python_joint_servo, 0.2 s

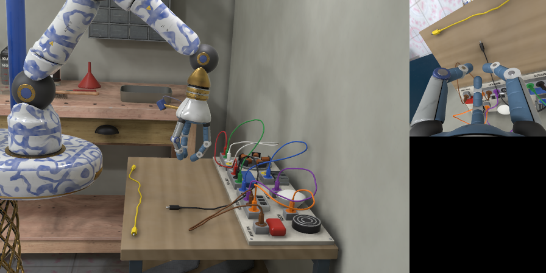R joints -4 25 -5 103 -6 58 -49, 485 -27 158, -11 -12 -99, 60 79 -16, 22, tips 0 -19 147, 16 10 146, -16 10 146. Torso joints 530. Base. Camera 665 -1264 562, -10 96 -27, 99 13 6
arm.servo_j([-0.071, 0.441, -0.079, 1.802, -0.104, 1.011, -0.864])
arm.gripper.move(0.022)
arm.move_thumb(0.000, -0.019, 0.147)
arm.move_index(0.016, 0.010, 0.146)
arm.move_middle(-0.016, 0.010, 0.146)
torso.move(0.530)
base.move(0.000, 0.000, 0.000)

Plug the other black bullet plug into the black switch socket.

arm.servo_j([-0.029, 0.433, -0.081, 1.866, -0.172, 0.942, -1.010])
arm.move_middle(-0.017, 0.010, 0.146)
